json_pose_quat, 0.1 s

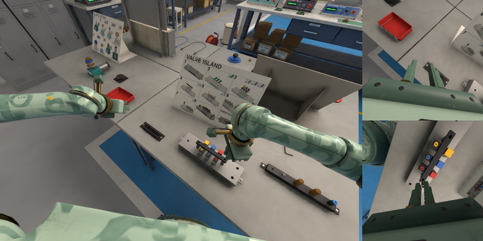R 374 -130 123, 0 0 -100, 97 22 0, 9. L 502 320 176, 64 1 -77, 0 -100 -1, 30. Base. Camera 136 11 600, 61 9 -78, 15 -99 0
{"right": {"position": [0.374, -0.130, 0.123], "rotation": [0.002, -0.623, -0.782, -0.001], "gripper": 0.009}, "left": {"position": [0.502, 0.320, 0.176], "rotation": [0.003, -0.940, 0.000, -0.342], "gripper": 0.030}, "base": [0.000, 0.000, 0.000]}

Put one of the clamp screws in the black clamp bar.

{"right": {"position": [0.374, -0.129, 0.117], "rotation": [0.001, -0.623, -0.782, -0.001], "gripper": 0.000}, "left": {"rotation": [0.004, -0.939, 0.000, -0.343]}}
